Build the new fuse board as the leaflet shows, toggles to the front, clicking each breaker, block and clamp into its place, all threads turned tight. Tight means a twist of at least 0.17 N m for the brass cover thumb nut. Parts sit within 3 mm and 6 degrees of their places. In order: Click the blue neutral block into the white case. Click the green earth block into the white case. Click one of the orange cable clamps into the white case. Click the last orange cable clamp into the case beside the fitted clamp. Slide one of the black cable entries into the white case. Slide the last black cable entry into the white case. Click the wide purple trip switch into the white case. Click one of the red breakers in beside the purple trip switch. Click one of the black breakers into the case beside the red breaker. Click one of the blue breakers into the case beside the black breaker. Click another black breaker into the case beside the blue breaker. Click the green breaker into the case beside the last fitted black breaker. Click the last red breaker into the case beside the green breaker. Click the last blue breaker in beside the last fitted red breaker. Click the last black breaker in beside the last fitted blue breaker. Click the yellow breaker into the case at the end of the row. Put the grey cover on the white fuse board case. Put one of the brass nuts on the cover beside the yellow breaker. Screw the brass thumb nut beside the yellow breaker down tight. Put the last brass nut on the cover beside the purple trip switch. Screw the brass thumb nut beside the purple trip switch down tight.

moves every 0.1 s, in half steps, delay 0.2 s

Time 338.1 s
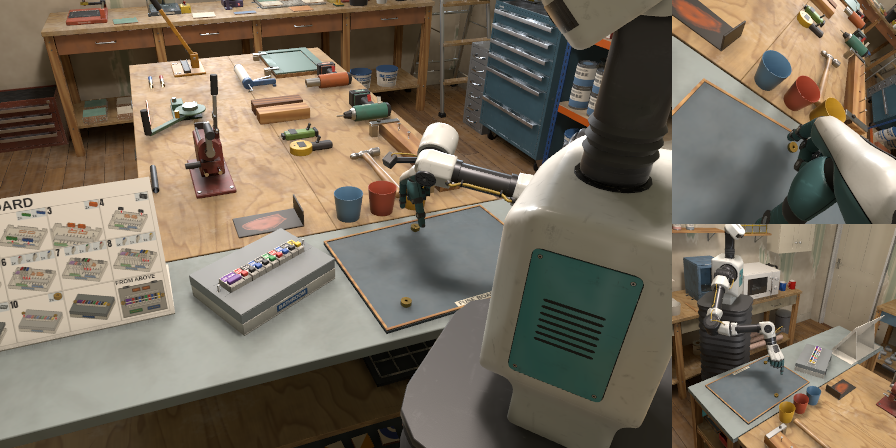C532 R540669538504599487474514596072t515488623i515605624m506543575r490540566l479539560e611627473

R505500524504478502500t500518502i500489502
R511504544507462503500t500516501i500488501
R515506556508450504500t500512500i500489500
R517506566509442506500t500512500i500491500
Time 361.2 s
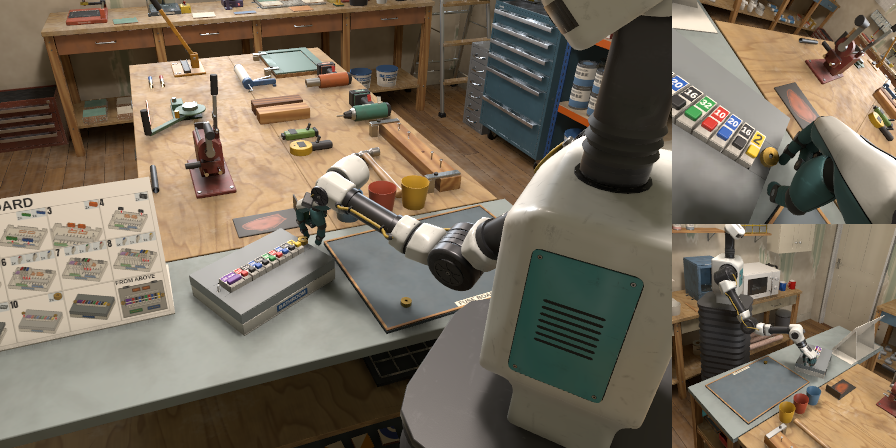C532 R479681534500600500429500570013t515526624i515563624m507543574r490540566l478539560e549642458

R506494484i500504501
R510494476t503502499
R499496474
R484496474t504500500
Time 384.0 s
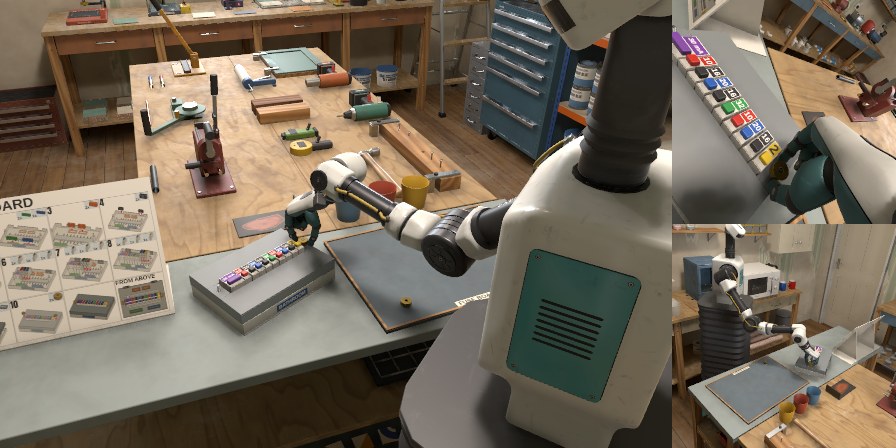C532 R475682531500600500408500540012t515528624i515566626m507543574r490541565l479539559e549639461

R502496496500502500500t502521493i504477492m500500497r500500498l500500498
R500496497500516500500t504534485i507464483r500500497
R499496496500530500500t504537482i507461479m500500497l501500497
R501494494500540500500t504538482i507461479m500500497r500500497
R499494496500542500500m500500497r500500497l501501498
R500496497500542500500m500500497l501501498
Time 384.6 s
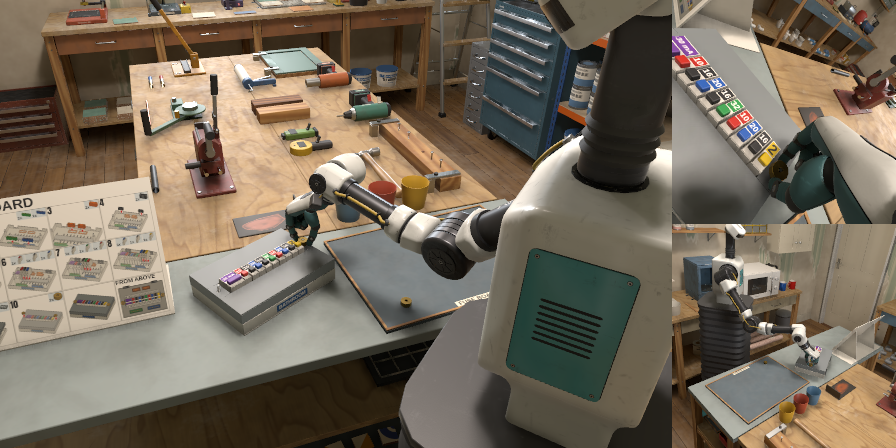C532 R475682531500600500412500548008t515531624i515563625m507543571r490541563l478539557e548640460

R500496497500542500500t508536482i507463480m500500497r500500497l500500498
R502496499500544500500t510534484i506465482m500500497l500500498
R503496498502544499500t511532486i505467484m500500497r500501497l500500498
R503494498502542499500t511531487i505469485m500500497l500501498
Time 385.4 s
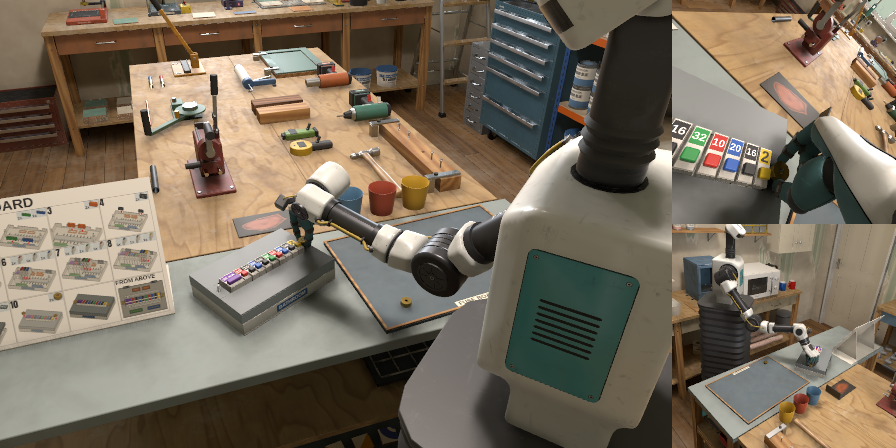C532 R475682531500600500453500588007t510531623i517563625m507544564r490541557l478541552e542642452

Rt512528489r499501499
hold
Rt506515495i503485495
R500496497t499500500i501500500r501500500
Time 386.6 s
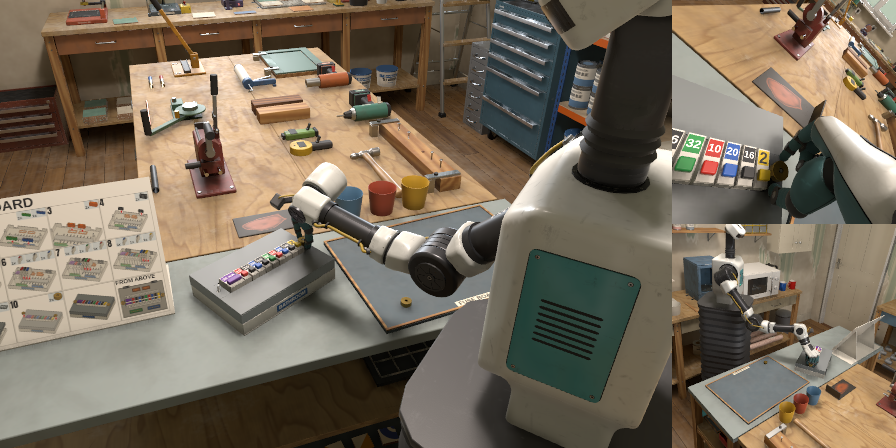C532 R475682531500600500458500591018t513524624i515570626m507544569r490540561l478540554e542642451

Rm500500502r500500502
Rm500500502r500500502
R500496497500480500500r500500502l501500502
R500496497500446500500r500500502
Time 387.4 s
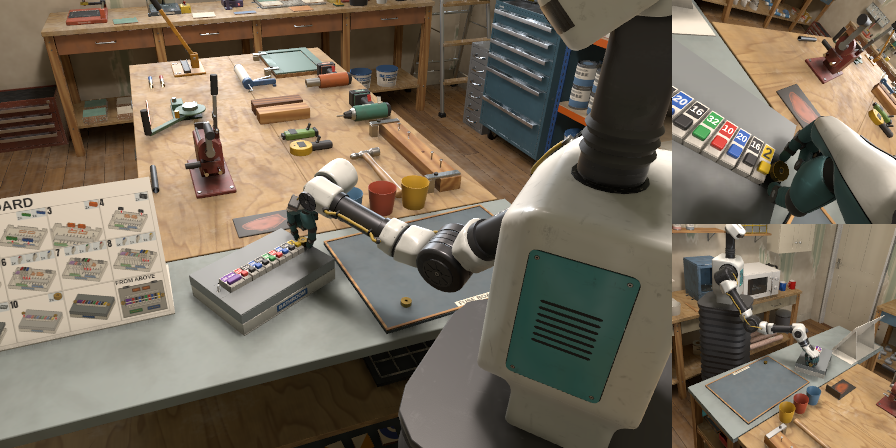C532 R475682531500600500427501568016t514525624i515569626m506543574r490540566l479540559e546642455

hold
hold
hold
R502496496t501504500i500494500
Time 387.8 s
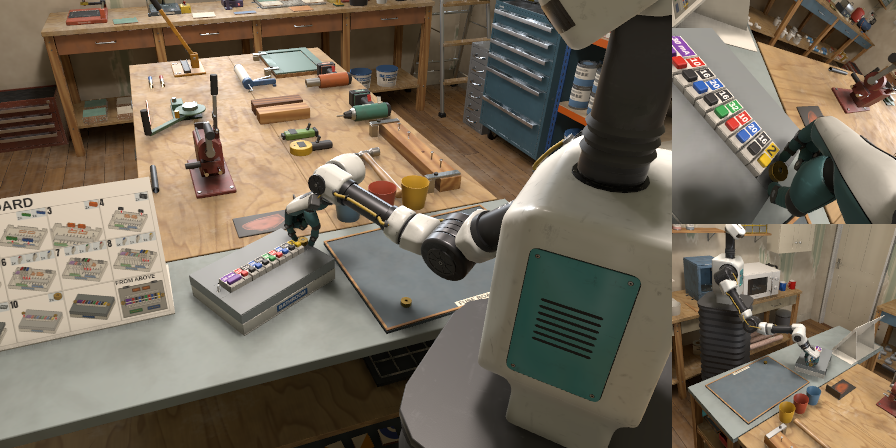C532 R475682531500600500412500547016t514525624i515569626m506543574r490540566l478539560e548640460

R502498496
Rt500504500i500494500
Rt500503500i500499499
R500496497499498498500t500504499i501493498
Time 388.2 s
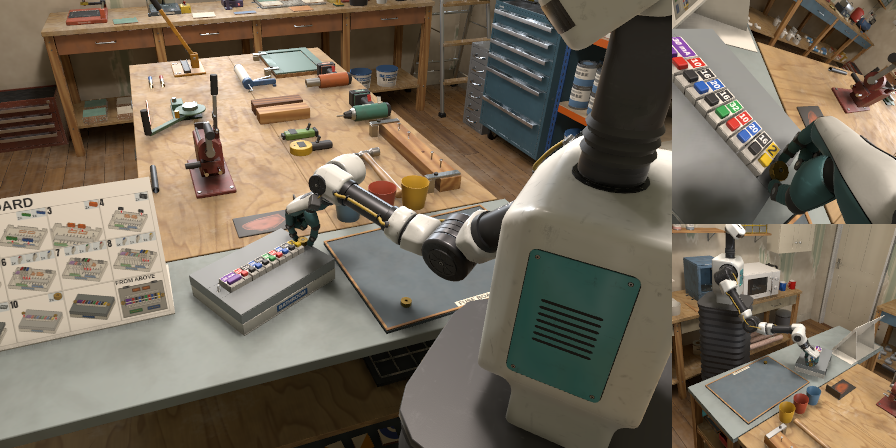C532 R475682531500600500412500548011t515528624i515565626m506543574r490540566l478539560e549640460

R500496497500504500500t502515495i503482494m500500498r500501498l501501498
R500496497500534500500t503526491i505471489m500500497r500500497
R502496496500568500500t503529489i505470487m500500497r500500497l501500497
R502496496500586500500i505470487m500500497r500500497l501500497
R502496496502586499500t507529489m500500497r500500497
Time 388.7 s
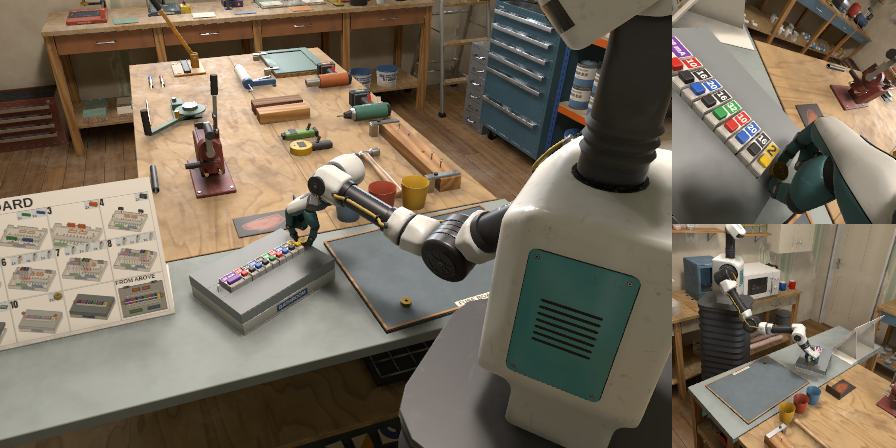C532 R475682531500600500416500554009t515530624i516563625m506544572r490540564l479540558e548640459

R503496498502558499500t511528489m500500497r500500497l500500498
R506496498502526499500t514529489m500500497r500500497l500500498
R505496497t516529488m500500497l500500498
R501496494500502500500i504472487m500500497r500501497l500501498
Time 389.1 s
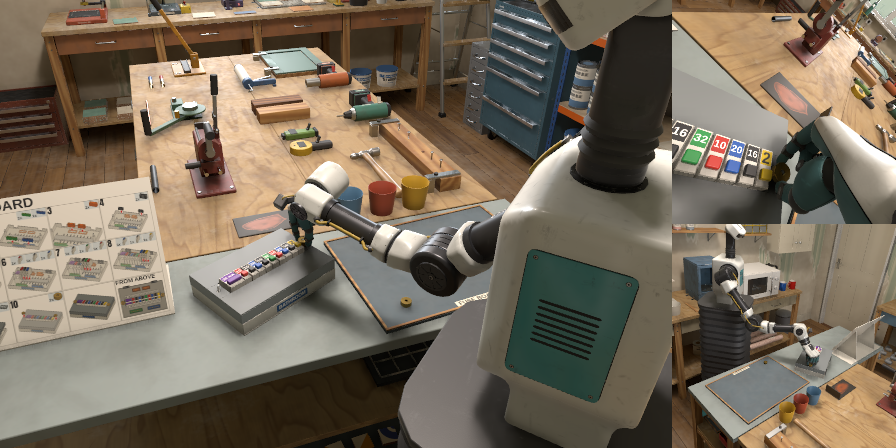C532 R475682531500600499454500589007t506531623i517562625m506544569r490540561l479540555e542642452

hold
Rt513528489m500501497l500501498
Rt508515496i503485495m500500499l500500499
Rt500501500i501500500m500500501r500499501l500499501
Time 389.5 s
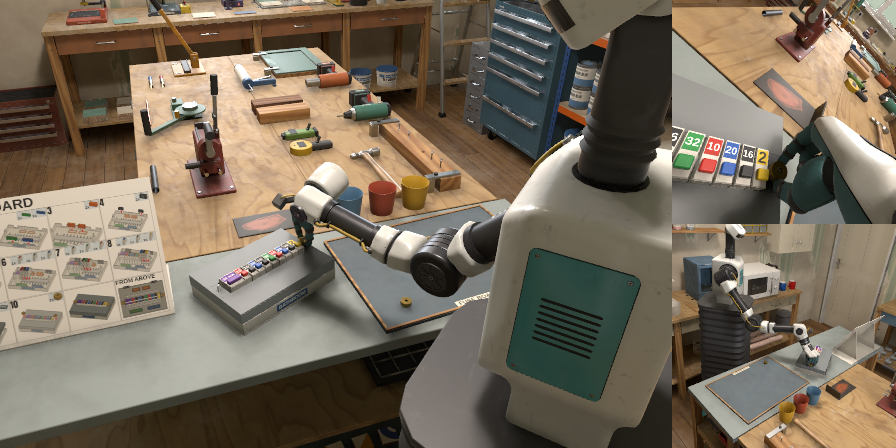C532 R476682531499600500456500590007t509531623i515562625m506544565r490541557l479540553e542642451

Rt500498500i501502500
Rt500496500i500504500r500500501
Rt503492500i500506500m500500503r500500502l501500502
R500496497t505493501i499507500m500499505l501500504
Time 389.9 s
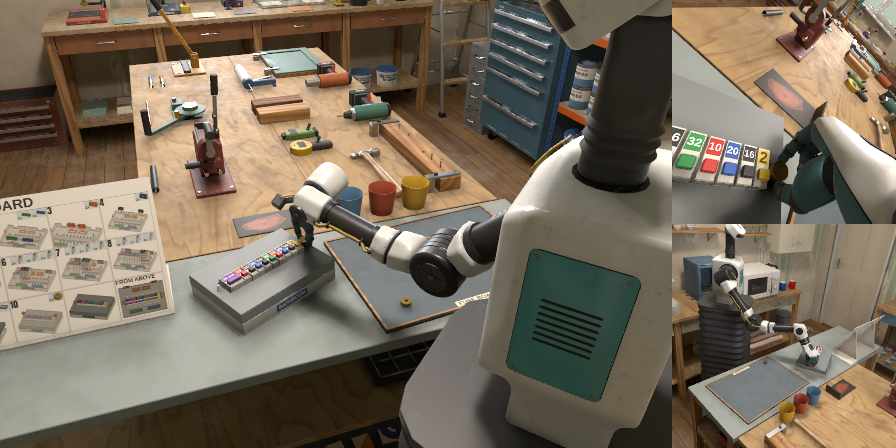C532 R475682531499600500456500590011t508529623i516565626m506544565r490540558l478540553e542642451

Rt505496501i499504500m500500506r500501504
Ri499501500m500500505r500500504l500499504
Rm500500504r500499503
Ri500499500r500500502l500500502
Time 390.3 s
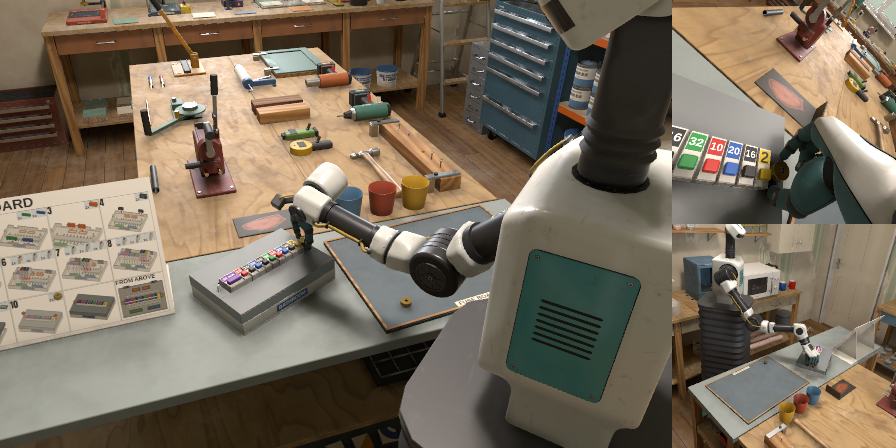C532 R475682531500600499456500590021t514522624i515572626m506543571r491540561l479540557e542642451

Rr500500502
Rt501500500
R500488497500490500500r499500502
R500472497500474500500
R511456492500470500500
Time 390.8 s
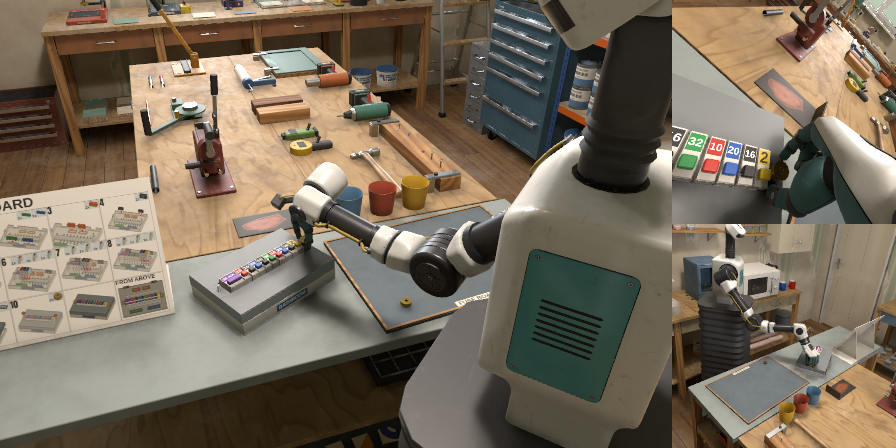C532 R475682531500600499456500590020t515522625i515571626m506543574r491540565l479539559e542642451

R528444478
R554452459500496500500
R578470440500502500500
R596490427500504500500
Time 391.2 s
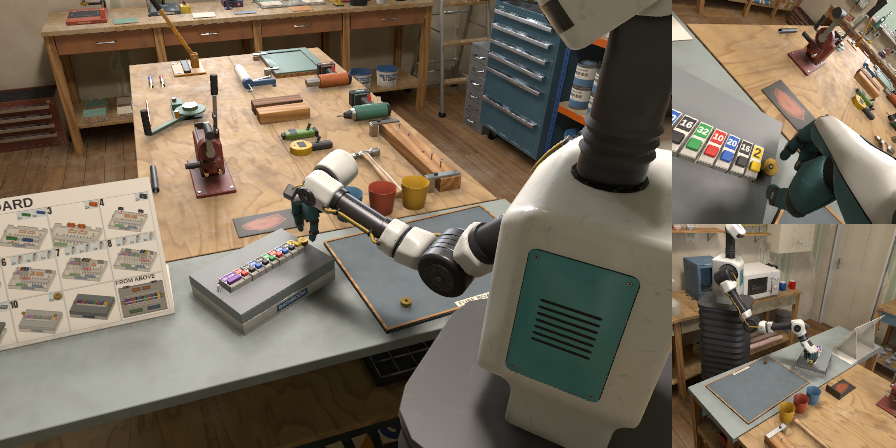C532 R479674528499600500443500582020t515522625i515571626m506543574r490540566l479539559e546643453

R602498423499506498500
R605500423499506498500
R605498423
R602500423499504498500
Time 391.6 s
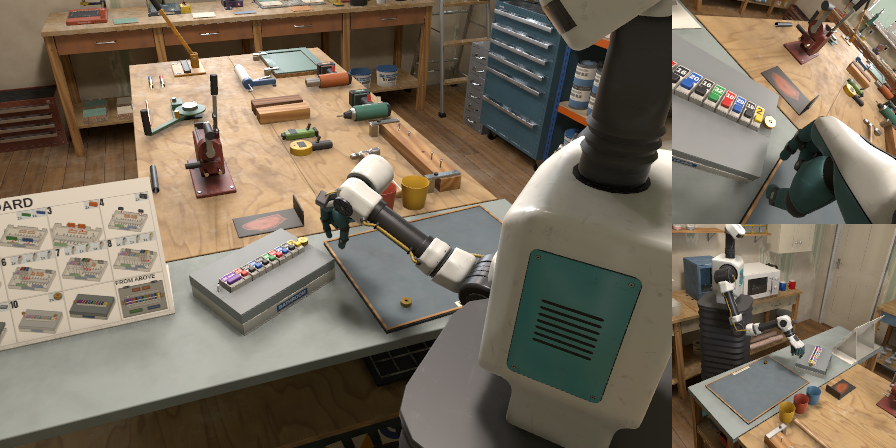C532 R497672515500600500446500584020t515522625i515571626m506543574r490540566l479539559e564653447

R602500423499506498500
R599500425497506500500
R596498427498504501500
R579498439498504501500
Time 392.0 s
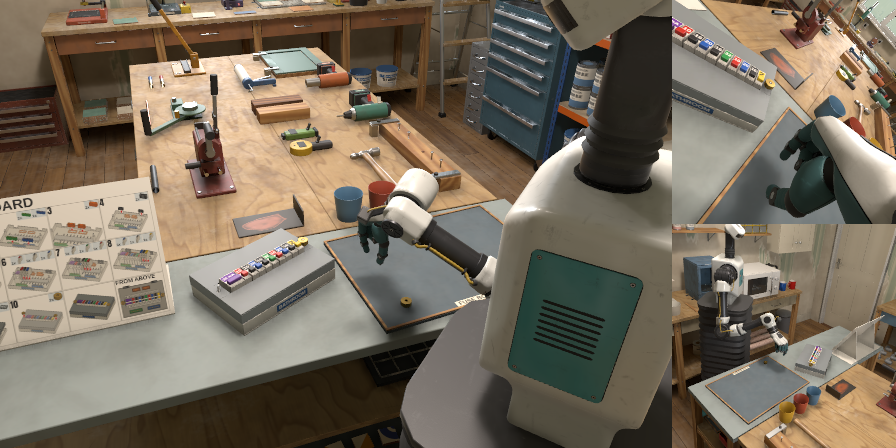C532 R517672500500600500448500586020t515522625i515571626m506543574r490540566l479539559e588657439

R559498456
R533498474499502498500
R511500487
R499500496
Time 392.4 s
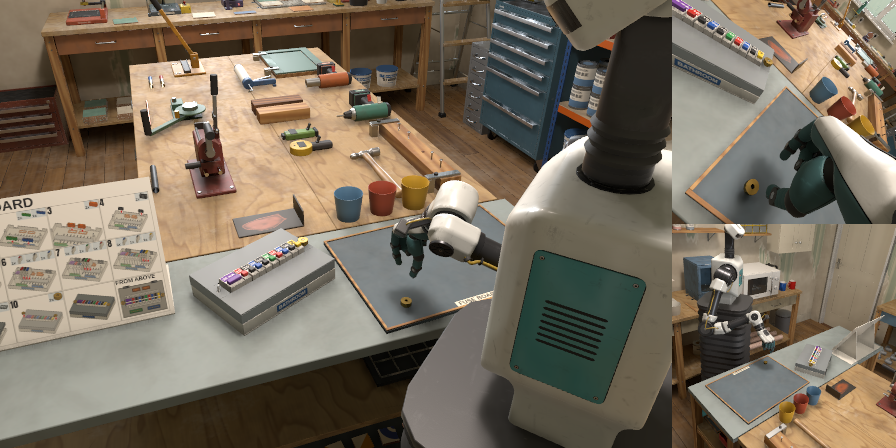C532 R532672489499600500450500587020t515522625i515571626m506543574r490540566l479539559e612652436

hold
hold
hold
hold
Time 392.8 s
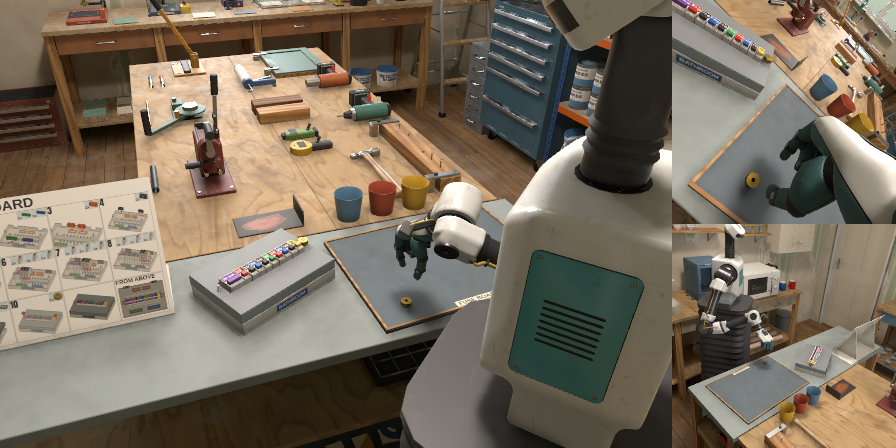C532 R533672488500600500450500587020t515522625i515571626m506543574r490540566l479539559e615651436

R494498499
hold
R494500499
hold
hold
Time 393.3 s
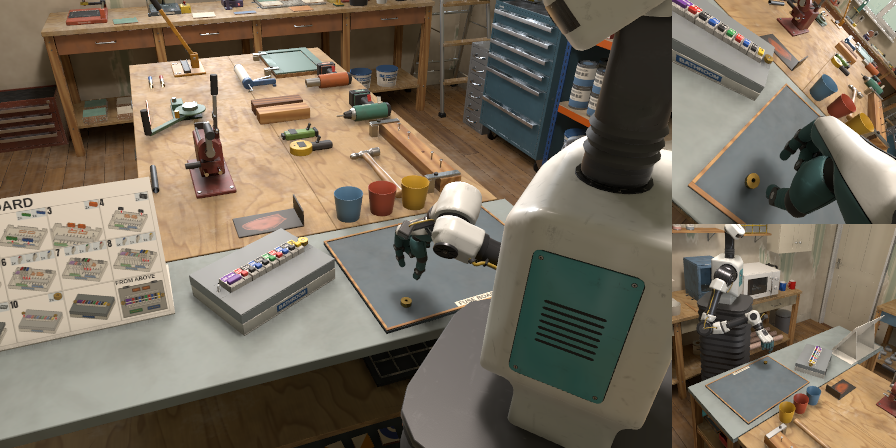C532 R533672489500600500450500587020t515522625i515571626m506543574r490540566l479539559e614651435

hold
R497512500
R497530500
R497554500
R497568500
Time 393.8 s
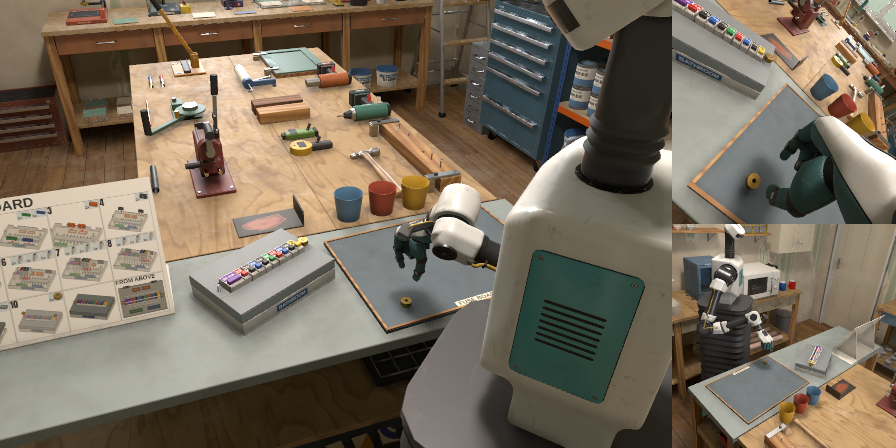C532 R533674489500600500450500587020t515522625i515571626m506543574r490540566l479539559e614652435

R497572500
R499568498
R499552498
R499536498
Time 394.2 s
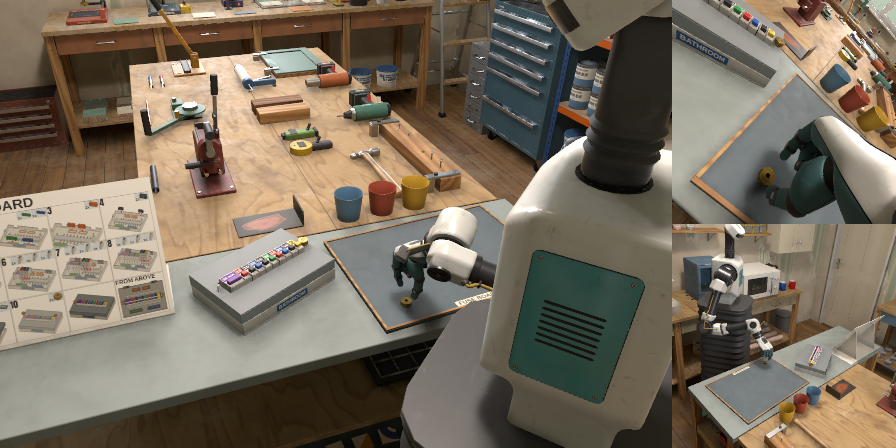C532 R533688489500600499450500587020t515522625i515571626m506543574r490540566l479539559e612654427

R497516500
hold
hold
hold
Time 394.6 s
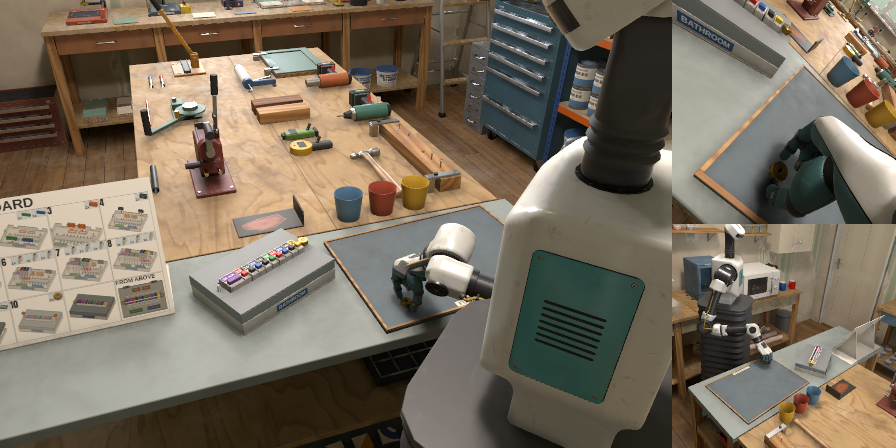C532 R533694489500600499450500587020t515522625i515571626m506543574r490540566l479539559e611655423

hold
Rt500507500i500494500
Rt500503499i500497499
Rt500507499i500493499m500500499r500500498l500500499
Rt500504500i500495500m500500501r501500500l500500501
Rt500503501i500497501l500500501
R499500498t500500499i500499500m500500501r500500501
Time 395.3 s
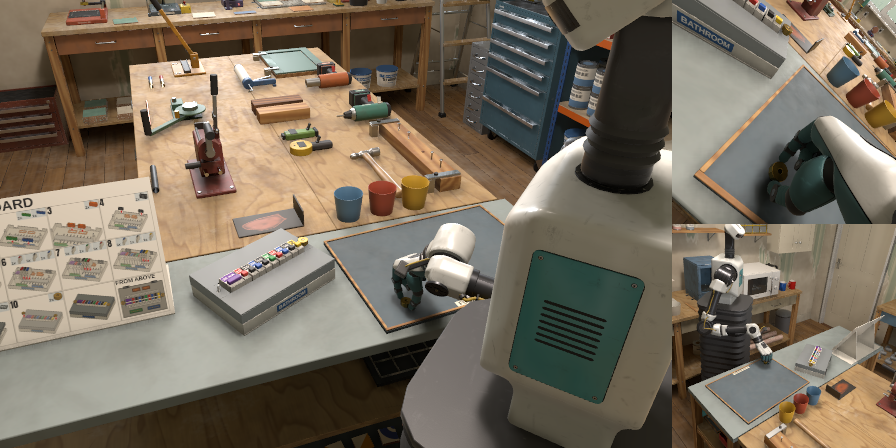C532 R533694489500600500450500587013t515527624i515567625m506543574r490540566l479539559e611655423

R499500498t501505498i501495498m500500498r500501498l501500498
Rt501509497i502491497m500500497r500500497
Ri501491497m500500497r500500497l501500497
Rt501510498i501491498m500500497r500500497l501500497
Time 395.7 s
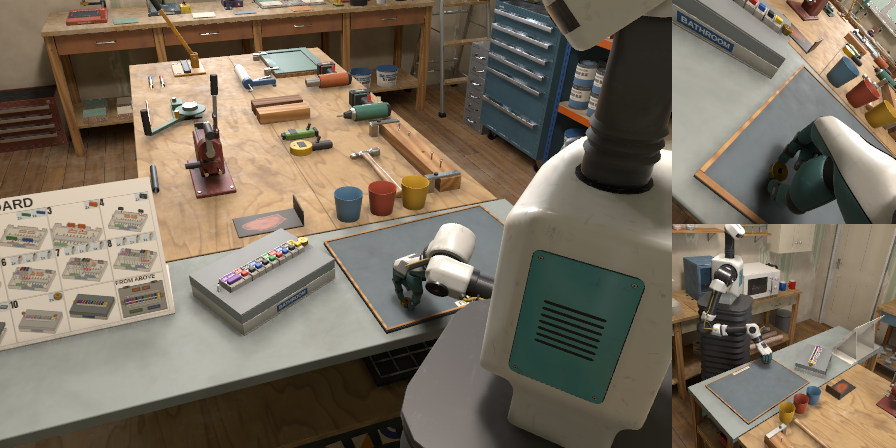C532 R533694489500600500450500587011t515528624i515565625m507543574r490540566l479539560e612655423

R497496500m500500497r500500497
R497484500m500500497r500500497l500500498
R497468500i501491497m500500497r500500497l500500498
R497444500
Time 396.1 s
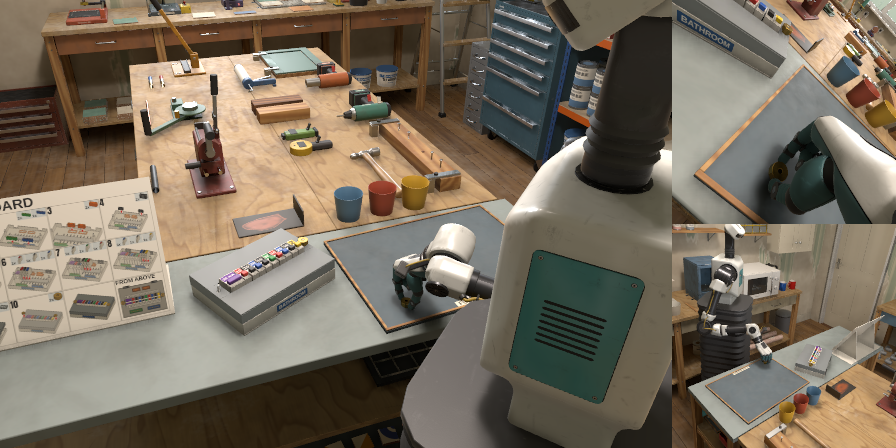C532 R533694489500600500450500587010t515529624i516564625m507543570r491540561l480539556e612655423

R497428500i501490497m500500497r499501497l500501498
R497420500
R496424498m500500497l500501498
R496438498
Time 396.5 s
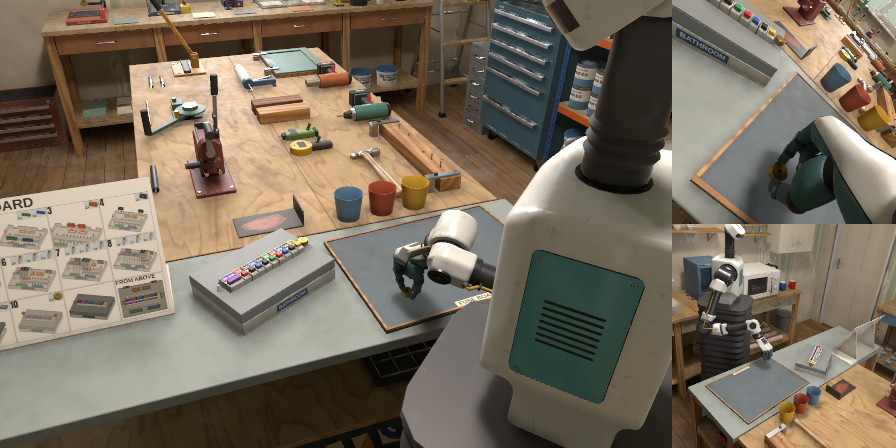C532 R533685489499600500450500587010t515529624i516564625m507543566r490540558l479540553e613654428

R498456497m500501498r500502499l500501499
R499476498
hold
hold
